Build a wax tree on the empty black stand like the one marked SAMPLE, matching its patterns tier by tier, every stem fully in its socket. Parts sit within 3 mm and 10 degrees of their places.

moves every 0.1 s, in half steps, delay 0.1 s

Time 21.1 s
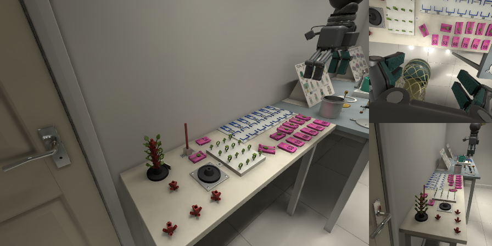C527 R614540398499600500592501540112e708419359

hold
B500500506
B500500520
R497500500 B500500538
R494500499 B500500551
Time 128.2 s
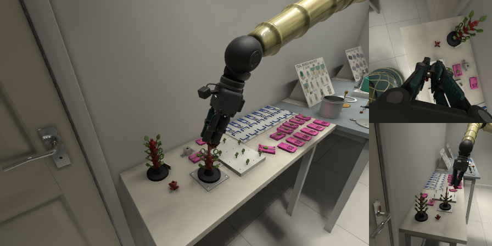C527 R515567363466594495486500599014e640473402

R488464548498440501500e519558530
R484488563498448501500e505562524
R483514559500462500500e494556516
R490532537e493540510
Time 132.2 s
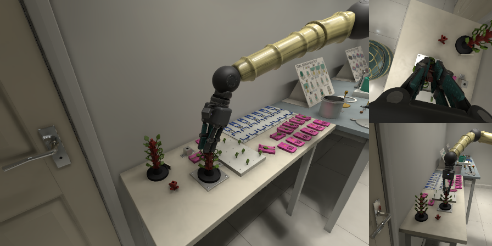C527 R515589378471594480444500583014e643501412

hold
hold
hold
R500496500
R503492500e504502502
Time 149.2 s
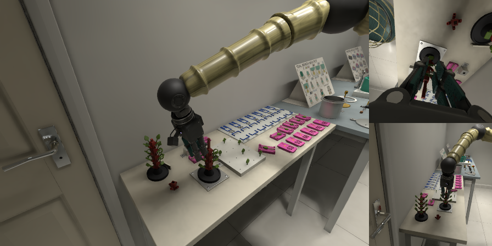C527 R506590372525595519442499582020e601494384

hold
hold
hold
hold
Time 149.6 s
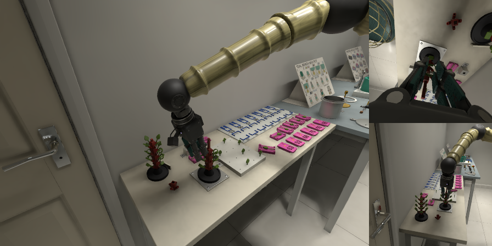C527 R506590372525595519442499581020e601494384

hold
hold
hold
hold
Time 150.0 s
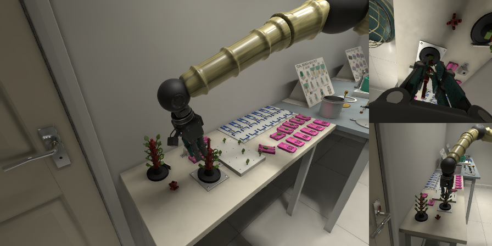C527 R506590372525595520442499581020e601494384

hold
hold
hold
hold
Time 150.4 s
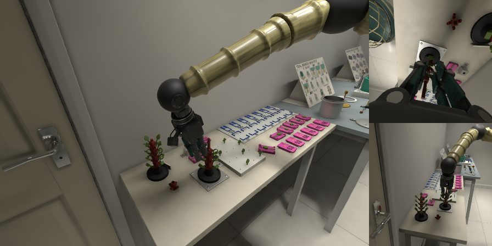C527 R506590372525595520442499581020e601494384

R500500500500500500510
hold
hold
hold
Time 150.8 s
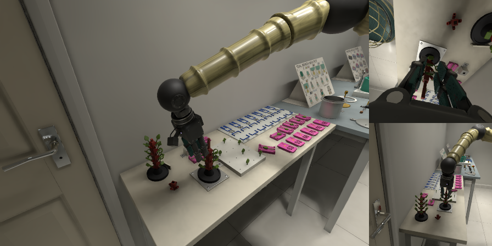C527 R506590372525595519442499581029e601494384

R499496498
R498492497
R493480493e498496497
R483460487e493490490
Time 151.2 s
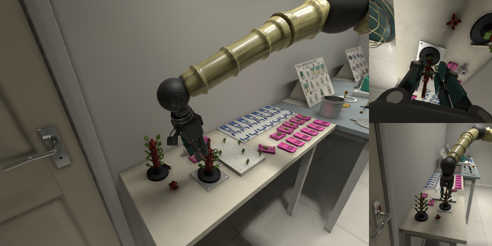C527 R506589372525595519442499581030e601493383

R488440501498494501500e505476497
R504424529496486505500e534460517
R528432563490468510500e571444540
R549460593480440517500e603428554
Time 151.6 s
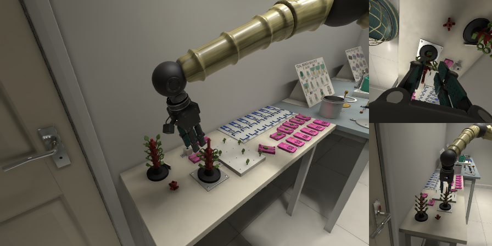C527 R504575375521596519435498576030e608484387

R561494599473426517500e615442560
R561514592469424515500e615496575
R555526584469426512500e607552584
R557538582469428508500e592580577
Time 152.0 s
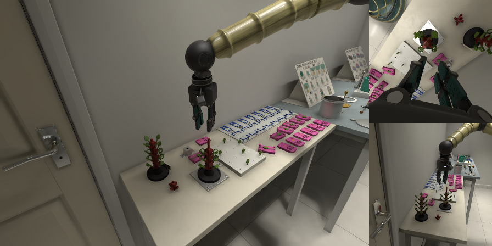C527 R517574395502600506405500532030e632482402

R558544577467430502500e570588560
R557546572469430498500e546588543
R556550568471428494500e523584528
R556560568471430491500
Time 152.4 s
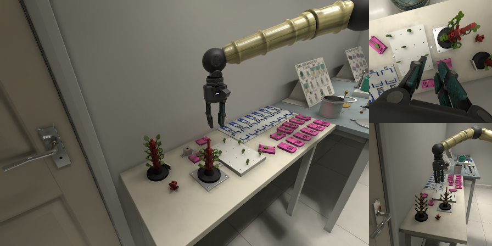C527 R528582410502599485401500486030e642497411

R557570565476444490500
R548576554486460490500
R531570532494478495500e490550503
R511556512
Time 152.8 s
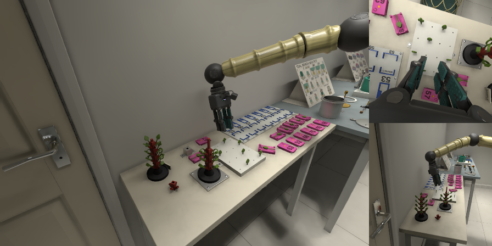C527 R540597424517594472416499446030e643512413

R504536502502498499500
R500516500
hold
R499500498
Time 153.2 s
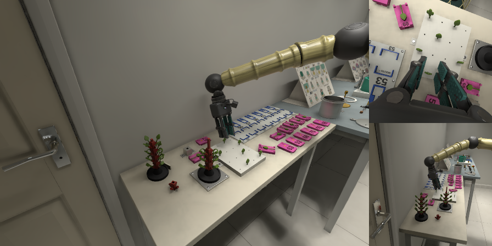C527 R542606426519594472418500443030e642517413

hold
hold
hold
R500508500
R500518500
